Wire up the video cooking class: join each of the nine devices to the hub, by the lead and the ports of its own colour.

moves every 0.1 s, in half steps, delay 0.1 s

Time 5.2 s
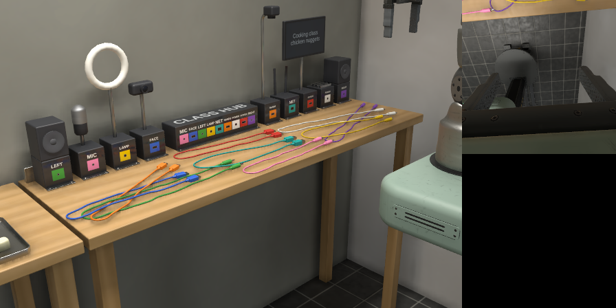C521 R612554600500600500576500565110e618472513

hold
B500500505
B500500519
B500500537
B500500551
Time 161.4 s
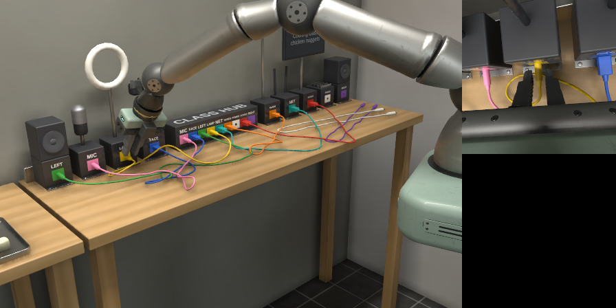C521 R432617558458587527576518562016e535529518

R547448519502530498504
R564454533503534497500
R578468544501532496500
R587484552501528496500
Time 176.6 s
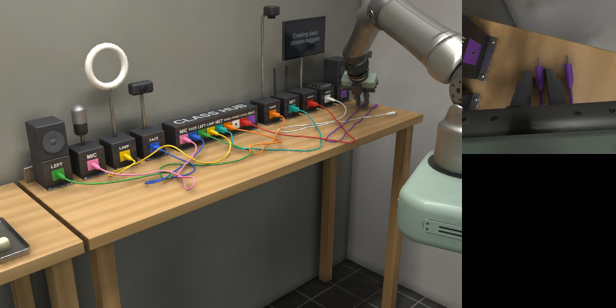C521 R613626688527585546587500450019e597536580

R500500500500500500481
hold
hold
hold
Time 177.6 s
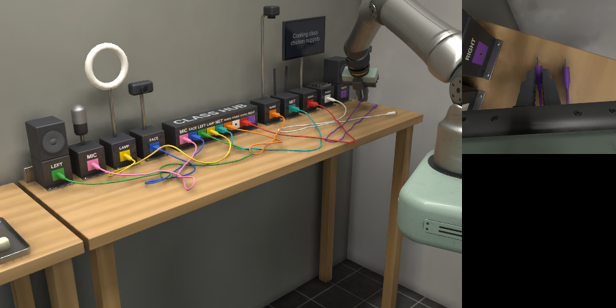C521 R613620688525585547589498455009e598533579

R496464507496466491500
R494470507498464491500
R497482505498464491500
R499488506498464489500
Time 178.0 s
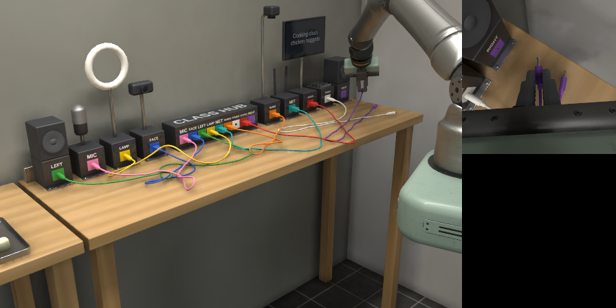C521 R612613689518585550598491480009e603527577

R497494505498464489500
R497498505500464490500
R497500505500464492500
R497500503500464490500
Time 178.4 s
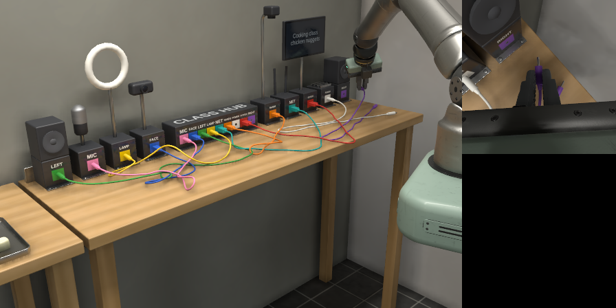C521 R611612690511584554598483507009e609524577

R499500504502464490500
R497502505504464491500
R496504509504464491500
R491506512502464490500
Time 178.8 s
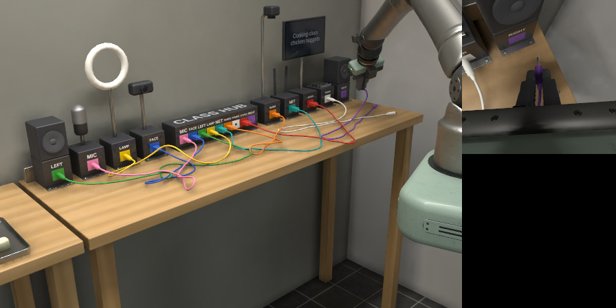C521 R610612692500582557590474536009e619524578

R490506516504464493500
R488510518506466493500
R487518520506470493500
R483528519503476495500
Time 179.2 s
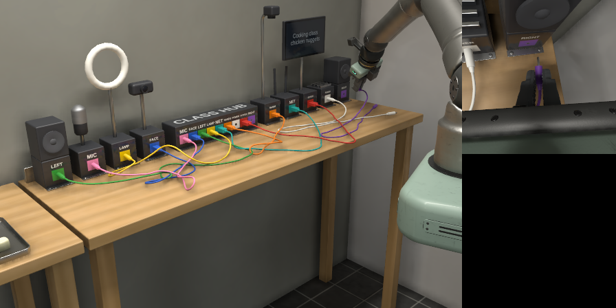C521 R608614695491580559578468554009e625528579

R488532516503484497500
R489528512
R494516507500498500500
R498504502
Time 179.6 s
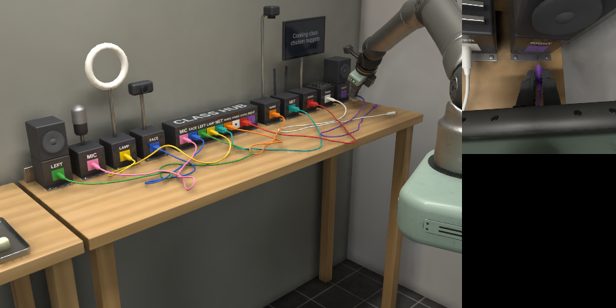C521 R605620698487580559571466561009e627536582

hold
hold
hold
R495500505
R490502510
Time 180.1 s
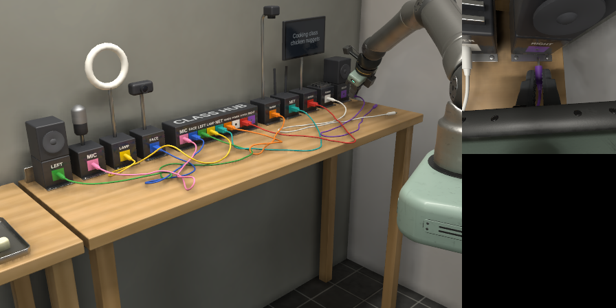C521 R605620699487580559571466562009e627537582

R489502512
R493500511
R493500511
R489500512
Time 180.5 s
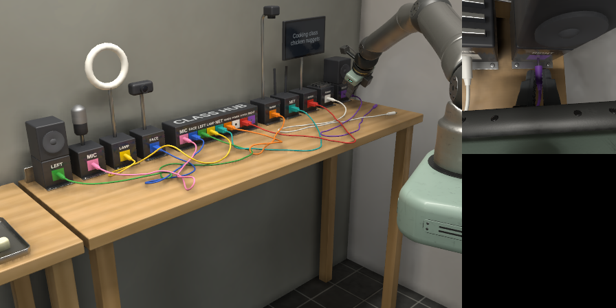C521 R603620701487580559571466562009e625540583

R486502515
R484500517502498500500
R482500518504498501500
R479502520
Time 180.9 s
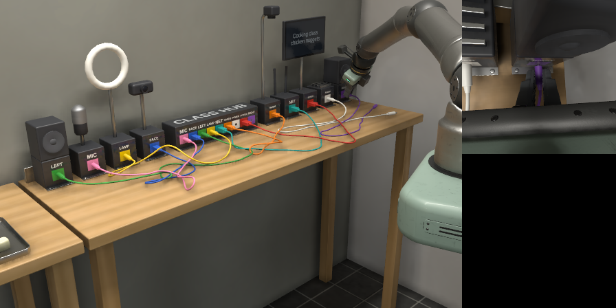C521 R602620703487580558571466562009e623543584

R482502514
R482502514505498503500
hold
hold
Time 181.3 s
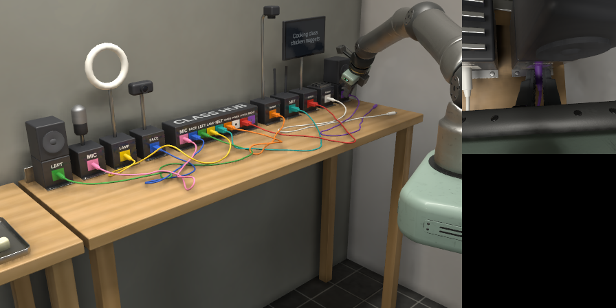C521 R601620703488580558571466562009e622545585

R488500510
R493500505503498503500
R496500501
R498500498502500502500
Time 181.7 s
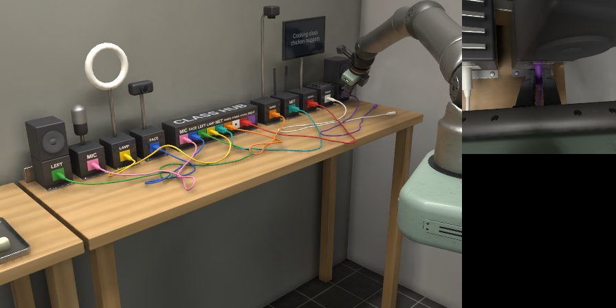C521 R601620703488580559571465562009e622544584

R498500498
hold
hold
R500500498500498500510
R500500498498498500506
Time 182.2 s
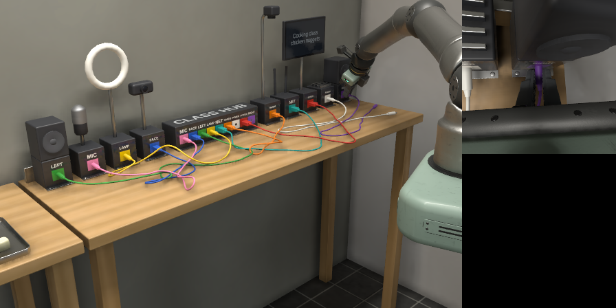C521 R601620703488580559571465561009e623543584

hold
hold
R502490492
R504474480
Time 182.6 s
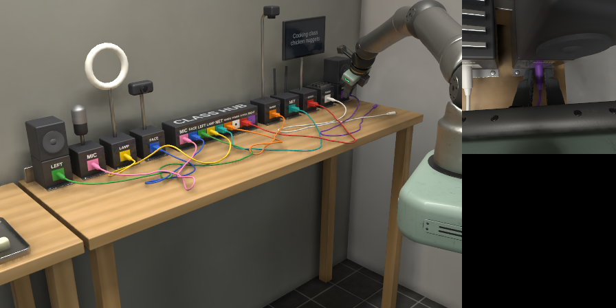C521 R602620703488580558571466562015e623543584

R508466473500508502500
R511472470497522503503
R513480470495530503500
R516484473495534503500
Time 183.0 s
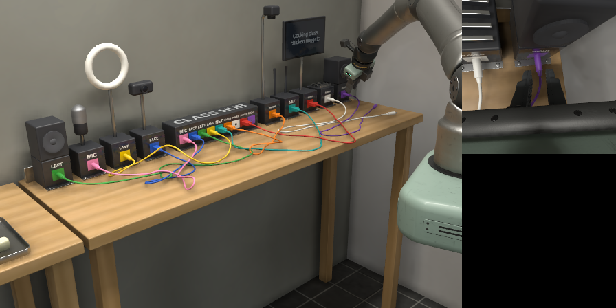C521 R604614697492581559578468554018e623532581

R518488475497536505500
R515490477497536505500e470474487
R517492477497534505500e470478489
R518496475497534505500e465482490
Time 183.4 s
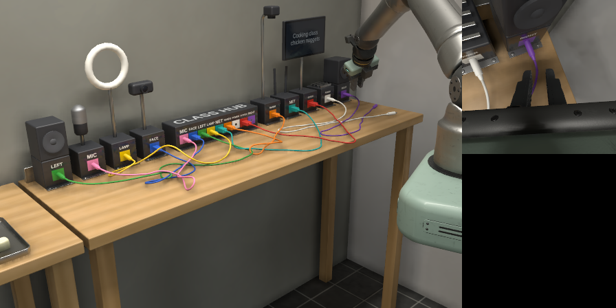C521 R607611691505582557590472533018e615524577

R516498473497536505500e465486490
R518498473497536505500
R518498475499536506500
R516502475499536506500
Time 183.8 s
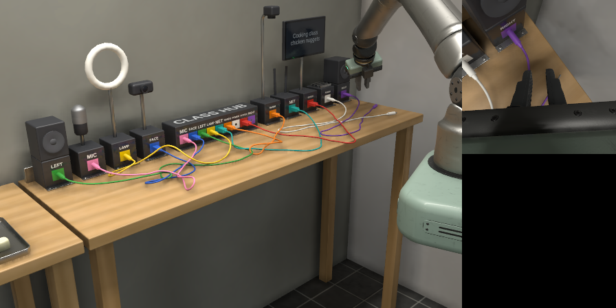C521 R612611685517584552597478504018e606520574

R516500475499534506500
R518500473499534506500
R518500473499536506500
R516500475501536506500
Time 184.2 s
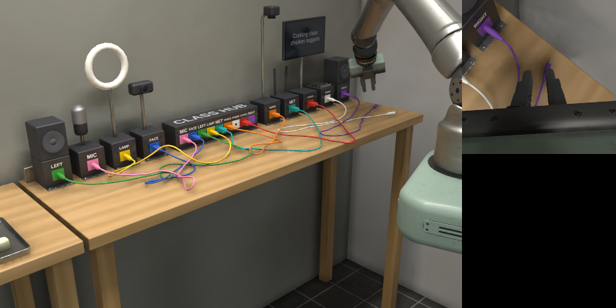C521 R615611680525585546597482481018e602519573

R516500475501534506500
R516500473501534506500
R518500475501534506500
R518500475501536506500
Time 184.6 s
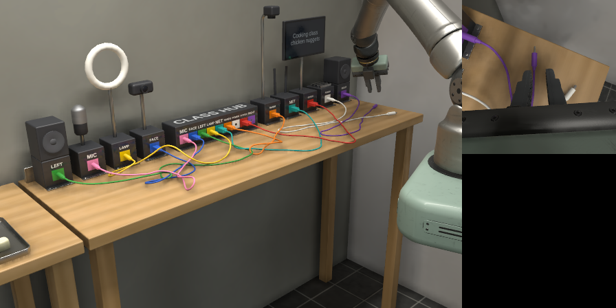C521 R619611674532586539589487456018e598518571

R518502473503536505500
R516502473503534505500
R516502473503534505500
R518508475503536505500
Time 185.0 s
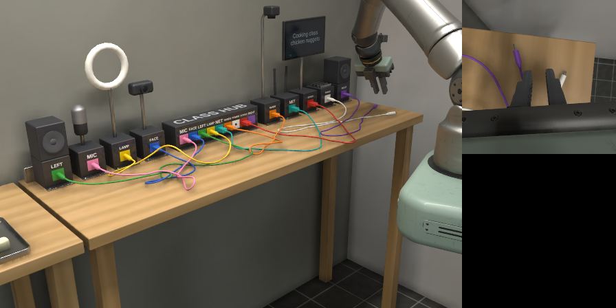C521 R623611669538587532575492434018e594518570

R516514475503536505500
R517518477505534505500
R515522477505534505500
R514524476503532505500
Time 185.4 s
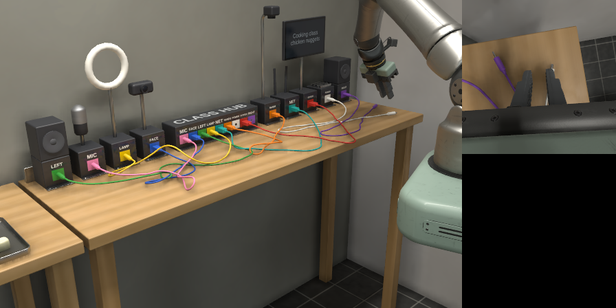C521 R627614663541588524555497416018e592519570

R513520480503528503500
R509512488502518500500
R504506493502510500500
hold
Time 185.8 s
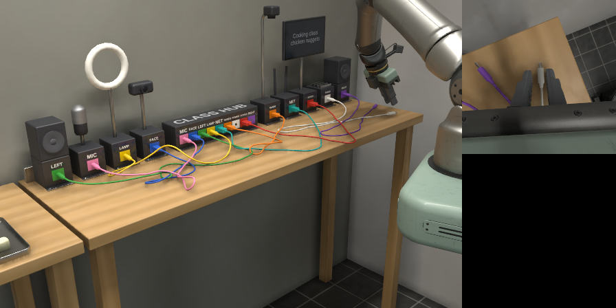C521 R629618660544588518539499408018e590522571

R500500500
hold
hold
hold
R500512500
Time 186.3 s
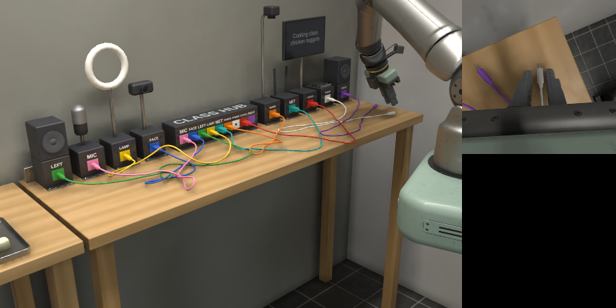C521 R629618660544588518538500407018e590522571

R498526500
R498532498
R498530498500502500500
R500524500
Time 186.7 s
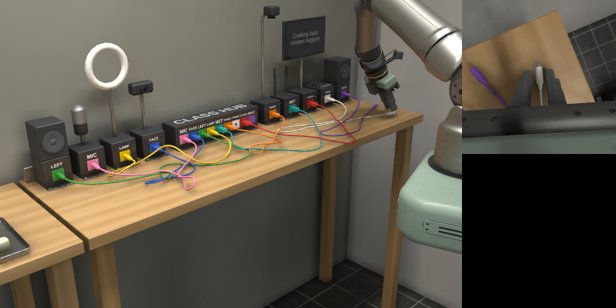C521 R629623659544588518538500407018e589525572

R500518502
R500508500
hold
hold
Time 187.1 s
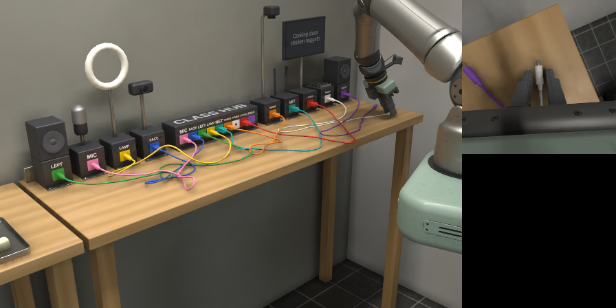C521 R629627659544588518537500407018e589527574

R500500500500500500481
hold
hold
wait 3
R500478498500494500500
